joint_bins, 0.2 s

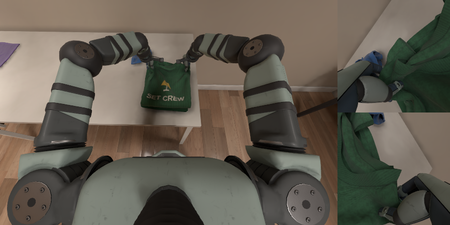R joints 106 6 37 62 31 -12 -29, 655 -101 877, -14 -1 -99, 98 16 -14, 3, tips 15 24 105, 18 40 105, 2 39 106, -11 39 102. L joints 102 7 49 58 45 -6 -30, 654 104 877, -15 1 -99, -99 1 15, 0, tips 22 -47 100, 17 -63 105, 3 -41 106, -10 -44 102. Torso joints 730. Base. Head 0 66. Camera 116 0 1440, 40 0 -91, 0 -100 0

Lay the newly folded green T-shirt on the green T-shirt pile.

133 129 130 130 131 126 127 0 128 128 128 128 128 128 128 128 128 128 128 128 132 129 131 130 132 127 127 0 128 128 128 128 128 128 128 128 128 128 128 128 119 128 128 128 128 128
